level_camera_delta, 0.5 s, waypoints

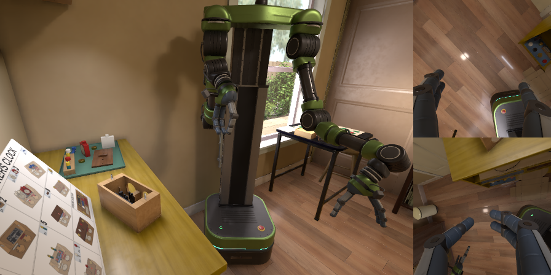R 68 198 623, 1 94 -34, -45 31 84, 27, tips 0 -23 146, 12 22 147, -12 22 147. L 549 486 554, -6 97 -22, -97 0 24, 126, tips 0 75 145, 12 -74 147, -12 -74 147. Base. Camera 1258, 1 34 94, 100 -3 0

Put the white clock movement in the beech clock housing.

R321508576509535503500t500500500i500500500m500500500 L500500500500500500500 B500500500
